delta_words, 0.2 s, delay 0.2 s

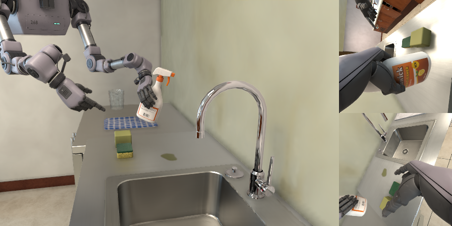R -283 212 998, 50 47 73, 51 53 -68, 71, tips 15 -12 123, 26 103 125, 5 43 74, -11 40 66, -27 38 60. L -85 283 1265, 53 83 -21, 40 -2 92, 50, tips 16 -10 125, 23 -76 126, 5 -75 125, -13 -73 122, -33 -69 109. Base. Camera 458, 0 25 97, 100 0 0

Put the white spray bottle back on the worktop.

R right 1 tipaway 0 close 1t500500500i500501500m500500500r500500499l500500499 L right 53 away 22 tipnear 5 ccw 8 tipright 14 close 15t502464492i499520495m500511497r500503499l500500500 B500500500
